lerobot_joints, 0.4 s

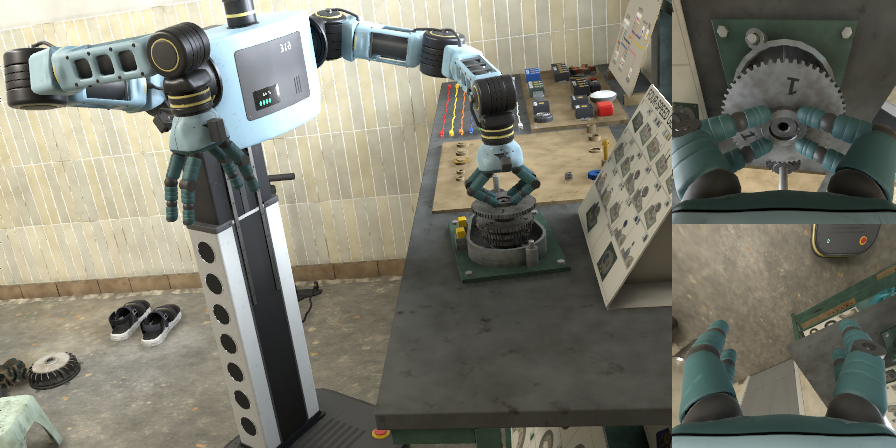R joints 8 108 2 106 -70 94 106, 389 -439 314, 0 0 -100, 0 100 0, 112, tips 19 -66 131, 19 66 131, -19 66 131, -19 -66 131. L joints 77 19 -85 65 -102 85 -97, 566 100 105, 0 0 -100, -80 -60 0, 22, tips 19 19 107, 19 -19 108, -19 -19 108, -19 19 108. Torso joints 779. Base. Camera 1254 -1115 677, -63 68 -37, 76 62 -16
{"right_j1.pos": 7.7, "right_j2.pos": 108.1, "right_j3.pos": 1.7, "right_j4.pos": 106.4, "right_j5.pos": -69.9, "right_j6.pos": 93.8, "right_j7.pos": 106.1, "right_grip.pos": 100, "right_thumb_x.pos": 18.6, "right_thumb_y.pos": -65.9, "right_thumb_z.pos": 131.2, "right_index_x.pos": 18.6, "right_index_y.pos": 65.7, "right_index_z.pos": 131.2, "right_middle_x.pos": -18.6, "right_middle_y.pos": 65.7, "right_middle_z.pos": 131.2, "right_ring_x.pos": -18.6, "right_ring_y.pos": -65.7, "right_ring_z.pos": 131.2, "left_j1.pos": 76.7, "left_j2.pos": 19.1, "left_j3.pos": -84.9, "left_j4.pos": 65.2, "left_j5.pos": -102.0, "left_j6.pos": 85.3, "left_j7.pos": -97.1, "left_grip.pos": 19, "left_thumb_x.pos": 18.6, "left_thumb_y.pos": 18.6, "left_thumb_z.pos": 107.4, "left_index_x.pos": 18.6, "left_index_y.pos": -19.2, "left_index_z.pos": 107.9, "left_middle_x.pos": -18.6, "left_middle_y.pos": -18.8, "left_middle_z.pos": 107.8, "left_ring_x.pos": -18.6, "left_ring_y.pos": 19.0, "left_ring_z.pos": 108.1, "t1.pos": 778.5, "forward.pos": 0.0, "left.pos": 0.0, "turn_left.pos": 0.0}

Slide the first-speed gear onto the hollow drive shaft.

{"right_j1.pos": 8.2, "right_j2.pos": 108.0, "right_j3.pos": 1.3, "right_j4.pos": 106.5, "right_j5.pos": -70.0, "right_j6.pos": 93.9, "right_j7.pos": 106.1, "right_grip.pos": 100, "right_thumb_x.pos": 18.6, "right_thumb_y.pos": -65.8, "right_thumb_z.pos": 131.2, "right_index_x.pos": 18.6, "right_index_y.pos": 65.7, "right_index_z.pos": 131.2, "right_middle_x.pos": -18.6, "right_middle_y.pos": 65.7, "right_middle_z.pos": 131.2, "right_ring_x.pos": -18.6, "right_ring_y.pos": -65.7, "right_ring_z.pos": 131.2, "left_j1.pos": 75.6, "left_j2.pos": 18.9, "left_j3.pos": -85.4, "left_j4.pos": 64.6, "left_j5.pos": -102.7, "left_j6.pos": 83.8, "left_j7.pos": -97.3, "left_grip.pos": 6, "left_thumb_x.pos": 18.6, "left_thumb_y.pos": 8.8, "left_thumb_z.pos": 101.4, "left_index_x.pos": 18.6, "left_index_y.pos": -2.5, "left_index_z.pos": 95.5, "left_middle_x.pos": -18.6, "left_middle_y.pos": -2.8, "left_middle_z.pos": 96.6, "left_ring_x.pos": -18.6, "left_ring_y.pos": 2.0, "left_ring_z.pos": 93.1, "t1.pos": 778.7, "forward.pos": 0.0, "left.pos": 0.0, "turn_left.pos": 0.0}
